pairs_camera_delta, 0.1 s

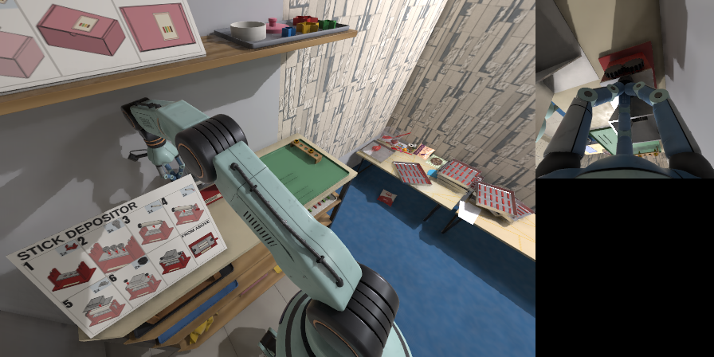R -352 -11 743, 3 69 73, 21 -71 67, 1, tips 0 -9 146, 6 4 146, -8 4 146. Base. Camera 1542, 0 -69 -73

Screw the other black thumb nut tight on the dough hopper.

position x=-1 y=+6 z=+8 rotation rx=+1.0 ry=+20.6 rz=+21.8 grip=+7 thumb thumb_x=+0 thumb_y=-2 thumb_z=+1 index index_x=+2 index_y=+5 index_z=+1 middle middle_x=-4 middle_y=-1 middle_z=+1 | base forward=+0 left=+0 turn_left=+0.0
